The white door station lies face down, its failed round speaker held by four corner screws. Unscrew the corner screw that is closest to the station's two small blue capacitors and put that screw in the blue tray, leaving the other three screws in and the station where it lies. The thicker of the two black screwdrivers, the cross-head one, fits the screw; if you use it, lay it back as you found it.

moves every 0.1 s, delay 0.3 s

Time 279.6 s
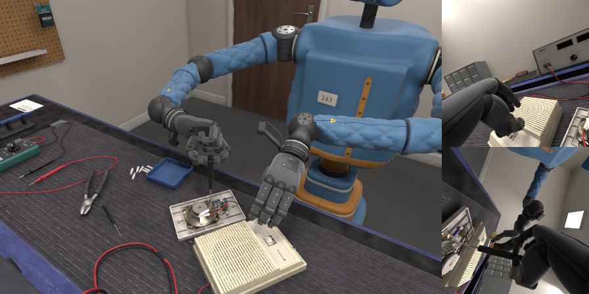C534 R495600384513528405597478507000t517538607i525560609m506545563r486543556e484586500 L520614360458584465517545588022t517473624i525434625m506434625r486433621e623581385

hold
hold
hold
R502499501
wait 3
R503499501
hold
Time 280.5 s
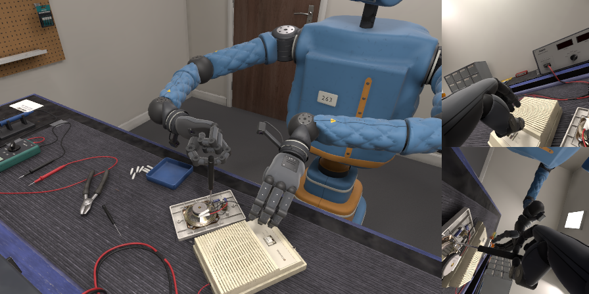C534 R495601385513528405597478507000t517538607i525560609m506545563r486543556e484586500 L520614360458584465517545588022t517473624i525434625m506434625r486433621e623581385

hold
hold
R502498500
R502497500
hold
hold
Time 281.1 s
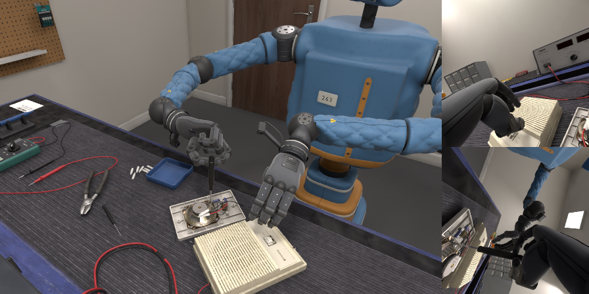C534 R495601385513528405597478507000t517538607i525560609m506545563r486543556e484586500 L520614360458584465517545588022t517473624i525434625m506434625r486433621e623581385

hold
R502498501
hold
hold
hold
R503499500
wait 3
R503498500
